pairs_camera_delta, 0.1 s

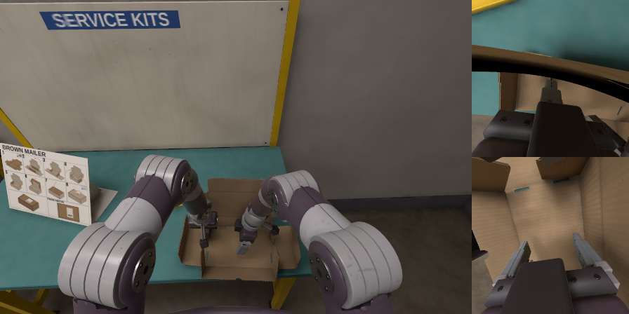R 18 311 872, -26 69 68, 4 -70 72, 87. L -112 271 875, 0 55 83, 100 3 -2, 0. Base. Camera 890, 0 -71 -70

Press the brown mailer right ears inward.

R: position x=+24 y=-23 z=-40 rotation rx=-0.5 ry=+2.8 rz=-2.9 grip=-8 | L: position x=+0 y=+3 z=+3 rotation rx=-0.1 ry=+0.0 rz=+0.0 grip=+5 | base forward=+0 left=+0 turn_left=+0.0
